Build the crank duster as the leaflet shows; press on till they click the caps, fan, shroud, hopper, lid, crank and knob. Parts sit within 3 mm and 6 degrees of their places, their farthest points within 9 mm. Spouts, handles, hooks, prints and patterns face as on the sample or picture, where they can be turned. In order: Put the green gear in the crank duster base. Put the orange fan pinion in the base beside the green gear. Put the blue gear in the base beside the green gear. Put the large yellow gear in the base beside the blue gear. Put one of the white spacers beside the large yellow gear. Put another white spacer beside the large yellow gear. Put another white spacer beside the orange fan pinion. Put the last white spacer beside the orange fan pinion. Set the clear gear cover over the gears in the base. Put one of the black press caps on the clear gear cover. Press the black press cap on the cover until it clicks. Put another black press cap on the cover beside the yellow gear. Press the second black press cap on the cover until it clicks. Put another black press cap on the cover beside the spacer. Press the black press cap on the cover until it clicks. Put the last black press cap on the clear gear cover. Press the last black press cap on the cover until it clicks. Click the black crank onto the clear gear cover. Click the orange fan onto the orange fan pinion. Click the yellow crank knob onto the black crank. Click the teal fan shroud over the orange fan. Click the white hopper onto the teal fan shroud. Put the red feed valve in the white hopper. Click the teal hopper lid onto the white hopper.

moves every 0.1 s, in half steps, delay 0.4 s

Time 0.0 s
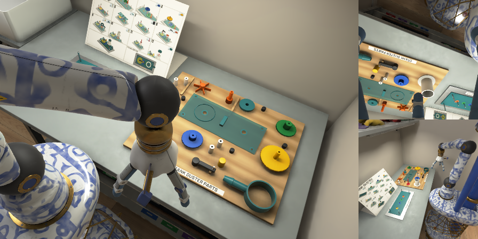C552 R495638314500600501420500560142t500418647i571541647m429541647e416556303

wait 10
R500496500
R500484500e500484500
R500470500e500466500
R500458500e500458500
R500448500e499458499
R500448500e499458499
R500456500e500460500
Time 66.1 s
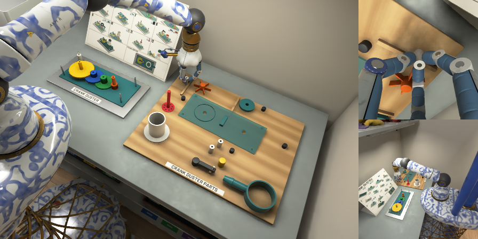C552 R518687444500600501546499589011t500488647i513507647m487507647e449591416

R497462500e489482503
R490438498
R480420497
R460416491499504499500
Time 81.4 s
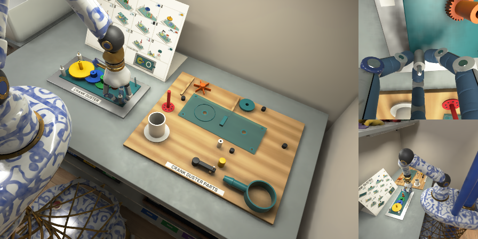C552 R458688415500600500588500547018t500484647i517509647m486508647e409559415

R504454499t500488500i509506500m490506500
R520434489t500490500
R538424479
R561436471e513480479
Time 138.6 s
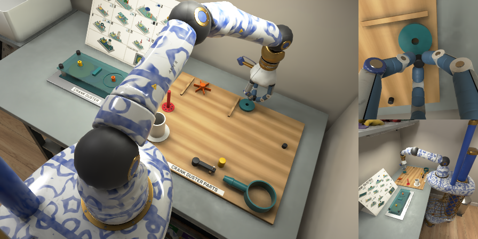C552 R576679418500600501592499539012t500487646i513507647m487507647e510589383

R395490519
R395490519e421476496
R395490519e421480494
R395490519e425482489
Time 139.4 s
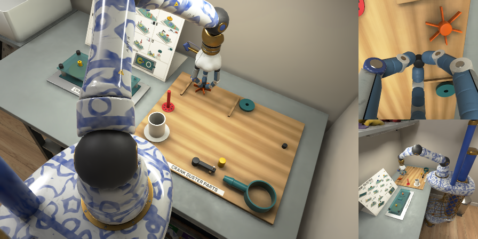C552 R529674426501600501592499539012t500487646i513507646m487507647e472572385

R398490519e439492478
R398490519e441496477
R395492519
R398492519
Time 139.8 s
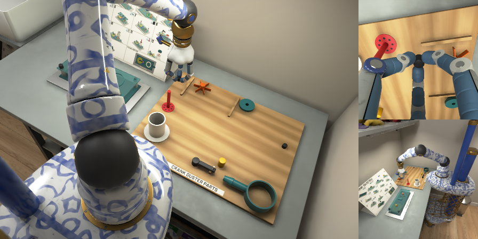C552 R506672430500600500592499539012t500487646i513507646m487507647e457569381

R408498518
R424510513
R452526508
R482534504e487524507
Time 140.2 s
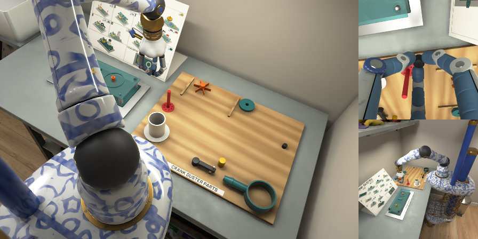C552 R483670433500600500592500539012t500487646i513507646m487507647e443567376

R497524503
hold
R501500499
hold
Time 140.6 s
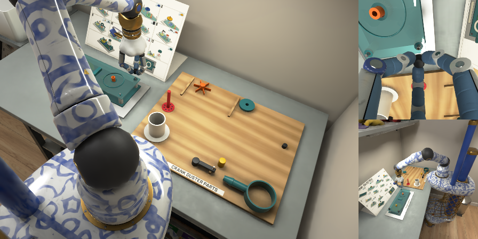C552 R468674436500600500592500539012t500487646i513507646m487507647e436569373

hold
R499510499
R497518500
R499518501
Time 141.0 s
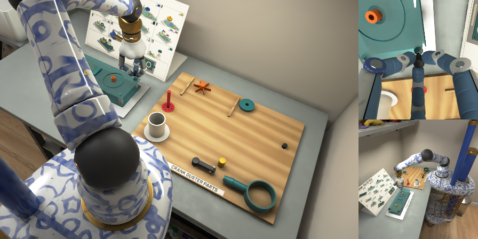C552 R468676436500600500592500539012t500487646i513507646m487507647e435572374

R500514500
R501510499
R500510500
R500508500
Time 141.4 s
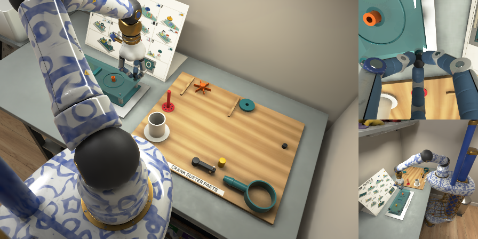C552 R468678436500600500592500539012t500487646i513507646m487507647e435573375

hold
hold
Rt500503499i496499498m504499498
R500502500t500501500i499500500m501499500
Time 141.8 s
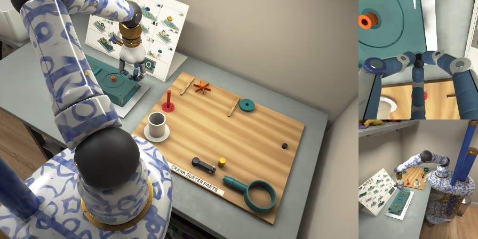C552 R468681436500600500592500539012t500487646i513507646m487507647e435574375

Rt500499500i501500500m499500500
R500498500t500498500i501500500m499500500
R500494500t500498500i502501500m498501500
R501488499t500497500i502501500m498501500
R503480500i502501500m498502500
R503478500t500497500m499501500
R503484500i501501500
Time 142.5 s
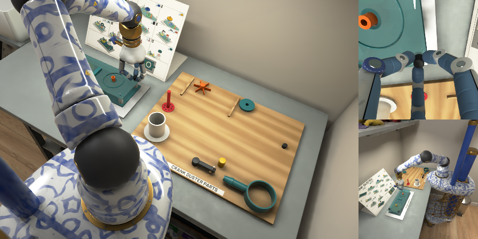C552 R468681436500600500592500539015t500485647i514508647m486508647e435574376

hold
hold
hold
R500502500t500505500i495498500m505497500
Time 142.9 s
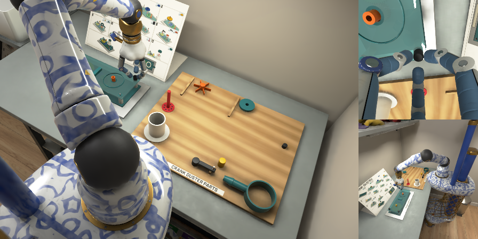C552 R468677436500600500592500539020t500482647i516509647m484509647e435572375

R497504500
Rt500505500i495497500m505497500
R500502500t500505500i495497500m505497500
R500502500t500505500i495497500m505497500
R500506500t500505500i495497500m505497500
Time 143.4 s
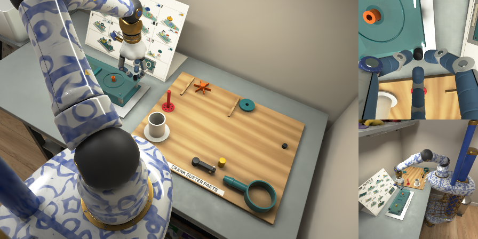C552 R468677436500600500592500539016t500484647i514508647m486508647e436572374

R500512500t500506500i495497500m505497500
R500518500t500501499i498499499m502499499
R499526499t500506496i491495494m510495494
R499532499t500507495i490494493m511495493
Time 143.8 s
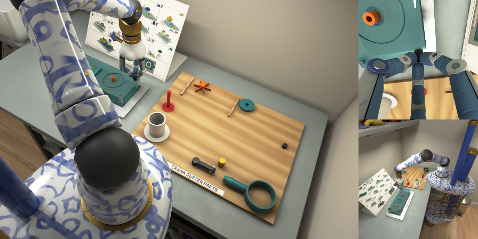C552 R468678436500600500592500539003t500490647i509505647m492505647e435572375

R497532500t500508495i489494493m512494493
R497528500t500509496i487494493m513494493
R496518499t500510495i486493492m514493492
R496508499
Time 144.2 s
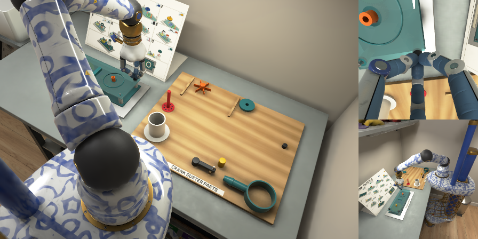C552 R469679436500600501592500539001t500492646i508504646m492503647e436573375

R499508499t500511494i484492491m516492491
R499508499t500512494i483491490m517491490
Rt500513493i482490489m518491489
Ri481490488m519490488
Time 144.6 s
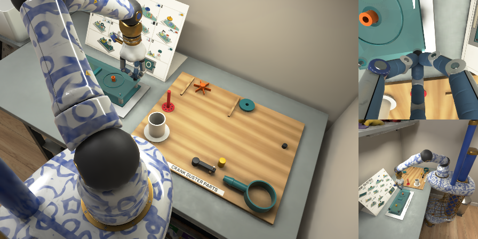C552 R468679436500600501592500539001t500492646i508504646m492504646e436573375

R499504499m519490487
R503482497t500506495i489494492m511495492e497492494
R511456494t500491499i505503498m496504498e500478489
R533438485t500479501i517510501m482510501e513462485
R555438474t500480502i518511502m482511502e524456485
R575454465e533462490
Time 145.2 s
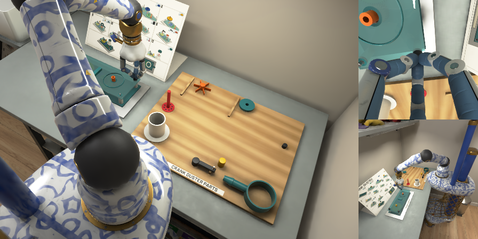C552 R468678436500600500592500539000t500492646i508504647m493504646e436573375

R585474458e540470498
R589490457e542480503
R592498457e545486509
R594506456e549492513
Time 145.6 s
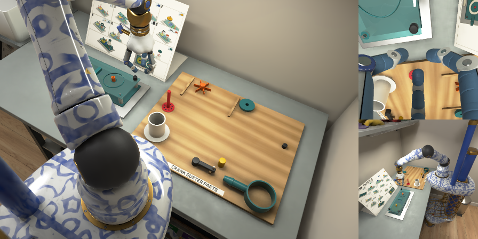C552 R478666432500600501592500539033t500474646i521512646m479512646e438565372

R594512456e552496516
R591514456e552500516
R591514456e555504516
R591514456e558506516
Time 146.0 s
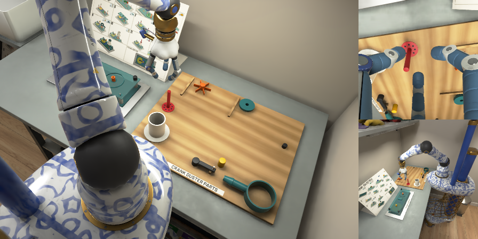C552 R498664423500600501592500539041t500471647i525514647m476514647e448560372

R592514457e562508515
R592514457e565512515
R591514456e565514512
R589514457e568516509
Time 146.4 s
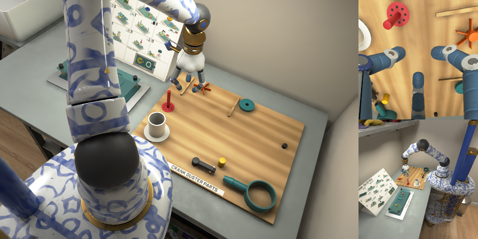C552 R519667413500600501592500539041t500471647i525514647m475514647e460559376

R592516457e571518506
R592516457e572522505
R589514457e571522501
R591514456e572524496
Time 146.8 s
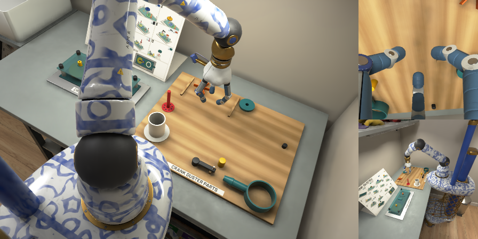C552 R539670404500600500592500539041t500471647i525514647m475514647e474562379

R592514454e575528494
R591514456e574530489
R591514458e574534487
R589514457e574536481
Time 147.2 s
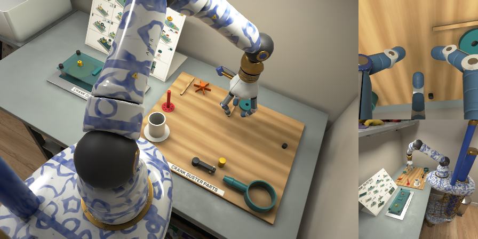C552 R560674394500600500592500539041t500471647i525514647m475514647e491566380

R589516457e572538477
R588516458e571542472
R582520461
R561526471
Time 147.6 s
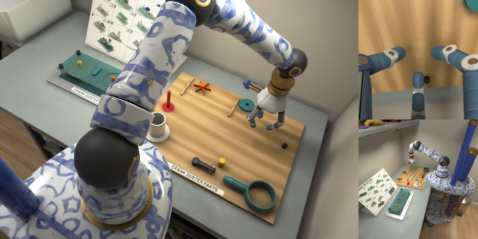C552 R581677385500600500592500539041t500471647i525514647m475514647e508574378

R537528483
R516518493
hold
hold
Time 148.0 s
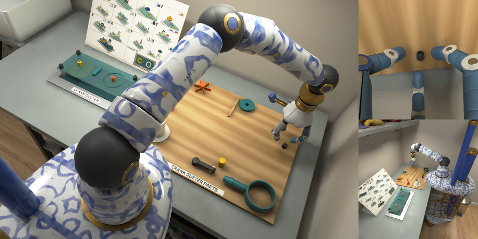C552 R599681376500600500592500539041t500471647i525514647m475514647e524583372

hold
hold
hold
R500512500t500505500i495497500m504497500
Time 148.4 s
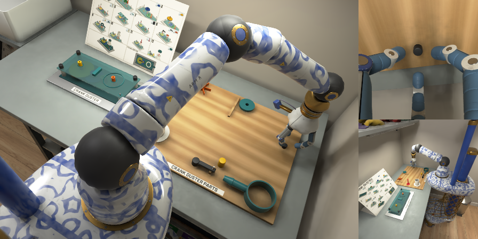C552 R603685375500600501592500539041t500471647i525514647m475514647e529588369

R499524501
R499528501t500505500i495497500m504498500
R500526500t500505500i495497500m505498500
R499518499t500505500i495497500m504498500
R500510500t500505500i495497500m504497500
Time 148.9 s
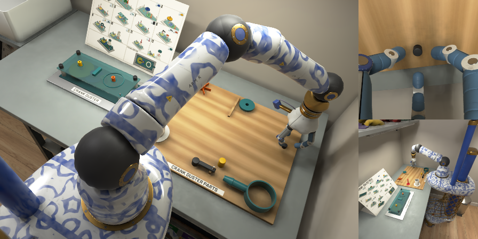C552 R603686375500600501592499539039t500472647i524514647m476514647e529588370

R500504500t500505500i495497500m504497500
Rt500505500i495497500m504497500
Rt500505500i495497500m505498500
R500500500t500505500i495497500m505498500
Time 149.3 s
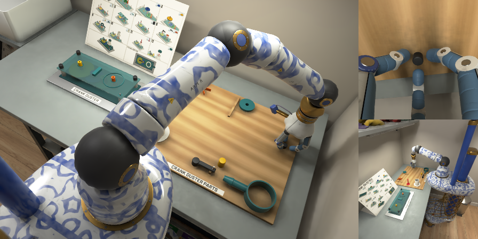C552 R602691375500600500592500539025t500479647i518510647m482511647e530591370

R500498500t500500499i499499499m505497500
R494482503t500503498i495497497m504497497
R483466506i494497496m504497497
R456456512e457458522
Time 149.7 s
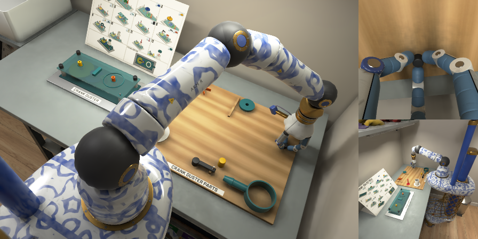C552 R602692375500600501592499539014t500485647i513507647m486508647e530591370

R428456521i495498498m504498498
R408466526
R399476529i496497498
R396482529
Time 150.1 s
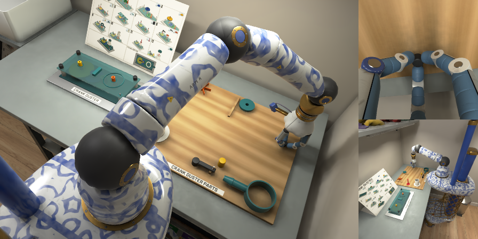C552 R601688376501600501592499539012t500485646i512506647m487507647e528588370

R395484530e416456518
R398484530e416464515
R396484532e417464506
R395484530e418464499
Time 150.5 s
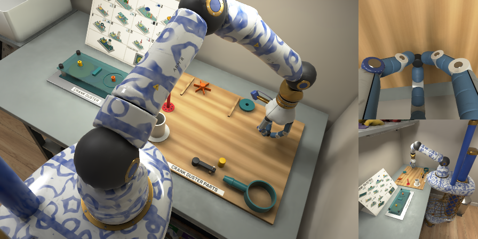C552 R582680381501600501592498539012t500486646i511507647m487507647e512575376

R396484529e419466495
R399484529e421470491
R398484530e422472487
R398484530e424474482
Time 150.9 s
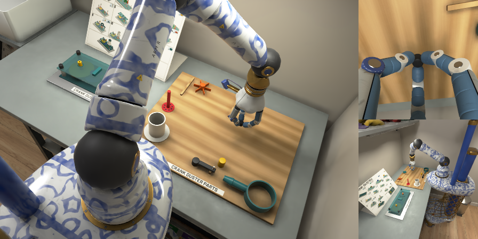C552 R559677387501600501592499539012t500486646i511506647m487507647e494565378

R399484529e424478480
R399484529e425482475
R398484530e428484472
R398482530e431486470
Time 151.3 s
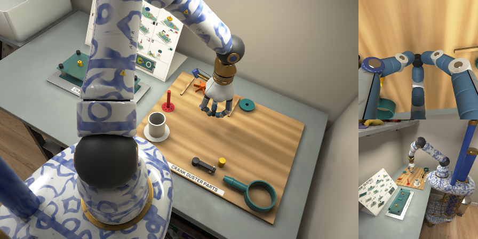C552 R536673393501600501592499539012t500486646i511506647m487507647e475558376

R396484529e432490468
R399484529e437492467
R399484532e441496466
R401484530e445500467
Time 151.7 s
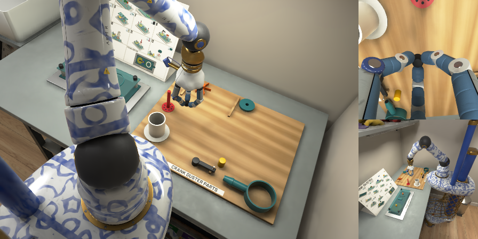C552 R513670400501600501592499539012t500486646i511506647m487507647e458553370

R401486527e448502470
R396492532e449508474
R401502530e454516481
R413522526e459524493
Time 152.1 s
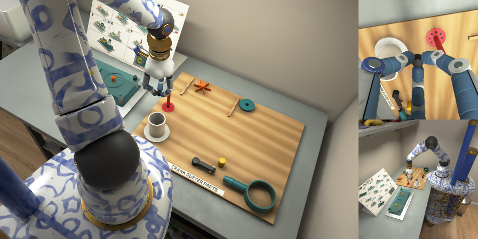C552 R490666406501600500592499539012t500486646i511506647m487507647e443552362

R432542519
R463552511
R487548504
R499528501
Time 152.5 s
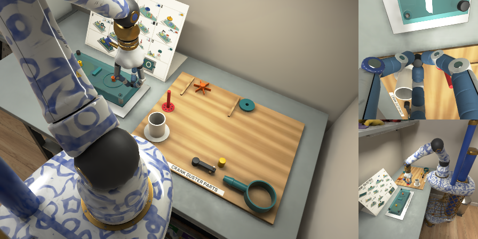C552 R467664412501600500592499539012t500486646i511506647m487507647e432554356

Ri497497498
R501500499
hold
hold
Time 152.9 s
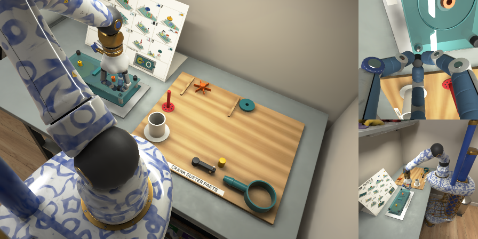C552 R457675415500600500592500539012t500486646i511506647m487507647e427560359

R501508501
R501518501
R501518501
R501512501
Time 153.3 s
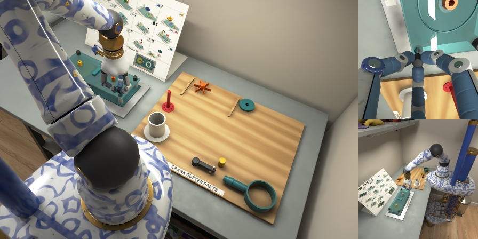C552 R457676415500600500592500539012t500486646i512506647m487507647e427561360

R500510500
R500512500
hold
Rm503497498
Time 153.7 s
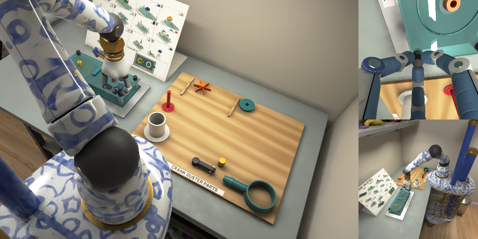C552 R457679415500600500592500539012t500486646i512506647m487507647e427562361

hold
hold
R500502500t500502499i498499499m502499499
Rt500501500i500500501m500501500
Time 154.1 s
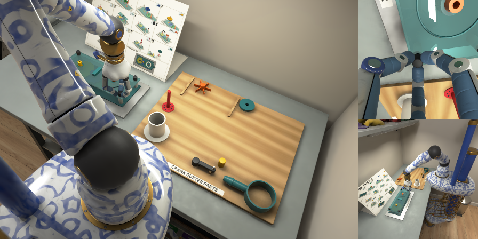C552 R457681415500600500592500539012t500485646i512506646m487507647e427564362

Rt500499500i501500500m499501500
R500500500t500498500i502501500m499501500
R500494500t500497500i502501499m498501500
R501488499t500497500i502501500m498501500
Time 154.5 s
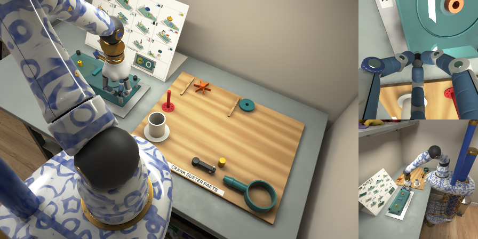C552 R457681415500600500592500539012t500485647i512506646m487507646e427564362

R501482499t500499500i503502500
R501480499m499501500e497492489
R501486499e496496493
Re499498499
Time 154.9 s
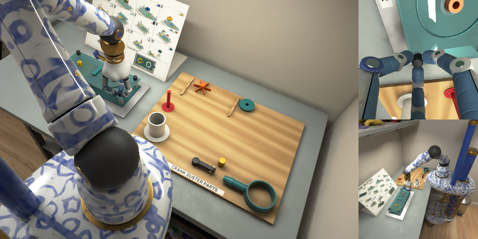C552 R457680415500600500592500539016t500483647i513507647m485508647e427563362

Rt500499500i500501500
hold
R499500499501500501500t500503500i497499500m503499500
Rt500505500i496498500m504498500
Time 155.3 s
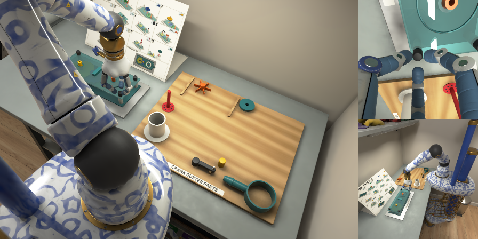C552 R458677415500600500592500539020t500482647i516508647m484509647e427562360

R497502500t500505500i496498500m504498500
Rt500505500i495497500m505497500
R500502500t500505500i496497500m505497500
R500502500t500505500i495497500m505497500
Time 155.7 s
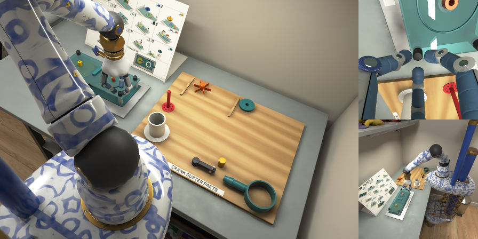C552 R457677415500600501592500539020t500482647i516509647m484509647e427561360

R500506500t500505500i495497500m505497500
R500512500t500505500i495497500m505497500
R501518499t500504498i495497497m505497497
R499526499t500506496i491495494m509495494
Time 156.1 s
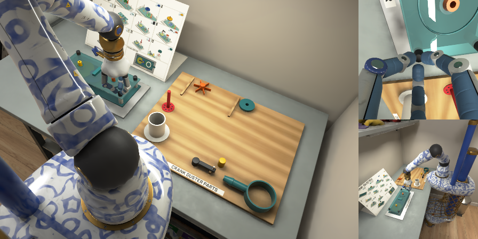C552 R457677415499600501592500539007t500489647i511506647m490506647e427561360

R499532499t500507495i490495493m510495493
R499532499t500508496i489495494m512494494
R499528499t500509496i488494494m513494494
R497518500t500509495i487493493m514493493
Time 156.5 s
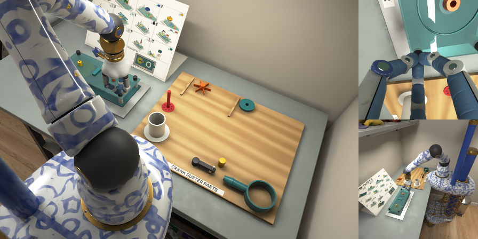C552 R457678415499600501592500539001t500492647i508504647m492504647e427562361

R499510499t500510495i485493492m515492492
R499508499t500511494i484492491m516492491
Rt500512494i483491490m517491490
Rt500513493i482491489m518491489
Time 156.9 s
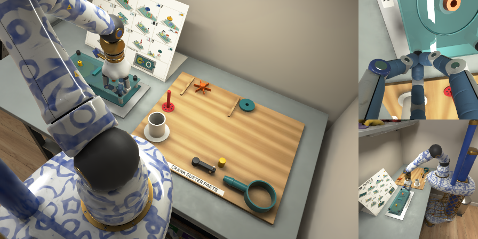C552 R457679415499600502592500539001t500492646i508504646m492504646e428562362

Ri481490488m519490488
R499504499t500513492
R504482493t500504496i491495493m510495493e499492490
R516458485500498500500t500486500i508506499m492506499
R540450464500488500500t500474501i522513501m477513501
R561460445497476500500t500474502i523514502m477514502
